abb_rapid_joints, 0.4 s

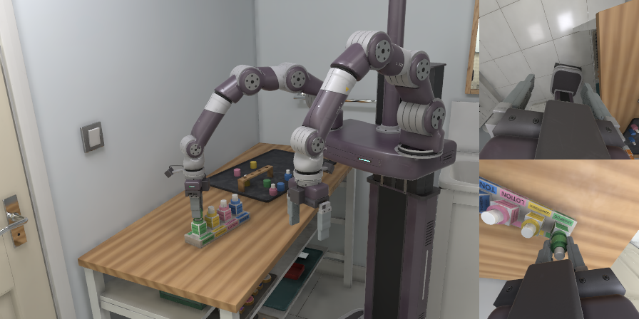R joints 11 58 16 67 0 39 -149, 550 -282 111, 1 0 -100, 66 75 0, 31. L joints -2 29 27 86 0 38 2, 483 172 212, 0 0 -100, 0 -100 0, 94. Torso joints 805. Base. Camera 1182 909 742, -53 -78 -32, -82 58 -5
T_ROB_R: MoveAbsJ [10.8,57.7,16.4,66.7,-0.1,38.8,-149.3], vmax, fine, tool0;
T_ROB_R: g_MoveTo 30.9;
T_ROB_L: MoveAbsJ [-2.2,28.6,27.2,86.3,-0.1,38.0,2.3], vmax, fine, tool0;
T_ROB_L: g_MoveTo 94.0;
Set_torso [805.2];
Set_base [0.0,0.0,0.0];

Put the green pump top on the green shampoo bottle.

T_ROB_R: MoveAbsJ [10.9,57.6,16.8,66.7,0.2,38.1,-126.2], vmax, fine, tool0;
T_ROB_R: g_MoveTo 21.1;
Set_base [0.0,0.1,0.0];
